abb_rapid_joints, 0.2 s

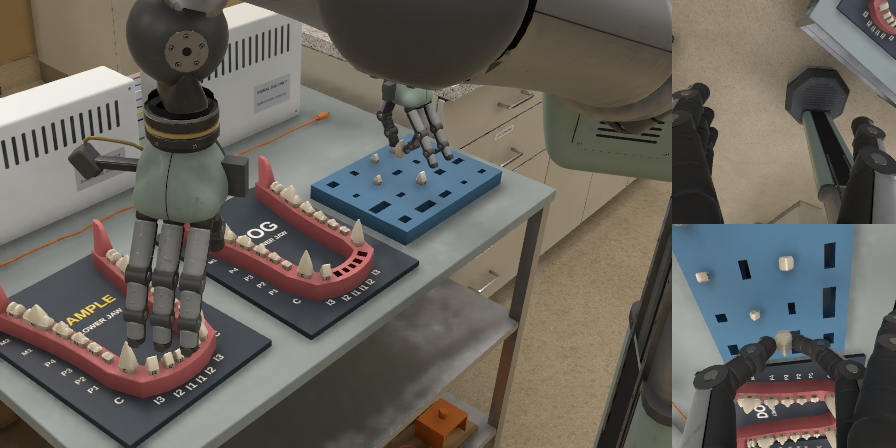R joints 52 91 -90 106 -53 -10 -43, 311 -527 138, 0 -1 -100, -83 56 -1, 14, tips 0 -16 145, 23 93 137, 0 15 147, -23 95 136. L joints 133 59 -129 125 -78 17 -119, 425 317 403, 0 0 -100, 0 -100 0, 126, tips 0 76 145, 23 -74 147, 0 -74 147, -23 -74 147. Torso joints 902. Base. Camera 203 929 882, 13 -83 -54, -98 -18 5
T_ROB_R: MoveAbsJ [51.7,90.7,-89.6,106.5,-53.2,-10.2,-43.1], vmax, fine, tool0;
T_ROB_R: g_MoveTo 13.5;
T_ROB_R: Set_thumb [0.0,-16.4,145.0];
T_ROB_R: Set_index [23.0,92.9,137.2];
T_ROB_R: Set_middle [0.0,14.8,146.8];
T_ROB_R: Set_ring [-23.0,94.6,135.7];
T_ROB_L: MoveAbsJ [133.1,59.5,-128.5,125.5,-78.1,16.6,-119.4], vmax, fine, tool0;
T_ROB_L: g_MoveTo 126.1;
T_ROB_L: Set_thumb [0.0,75.7,144.9];
T_ROB_L: Set_index [23.0,-74.0,146.6];
T_ROB_L: Set_middle [0.0,-74.0,146.6];
T_ROB_L: Set_ring [-23.0,-74.0,146.6];
Set_torso [901.8];
Set_base [0.0,0.0,0.0];

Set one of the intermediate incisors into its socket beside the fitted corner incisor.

T_ROB_R: MoveAbsJ [51.6,87.4,-88.2,111.6,-55.8,-14.7,-34.9], vmax, fine, tool0;
T_ROB_R: g_MoveTo 0.1;
T_ROB_R: Set_thumb [0.0,-14.4,144.4];
T_ROB_R: Set_index [23.0,97.5,133.2];
T_ROB_R: Set_middle [0.0,11.0,145.3];
T_ROB_R: Set_ring [-23.0,95.3,135.2];
T_ROB_L: MoveAbsJ [133.1,59.5,-128.5,125.5,-78.2,16.6,-119.4], vmax, fine, tool0;
Set_base [0.0,-0.1,0.0];
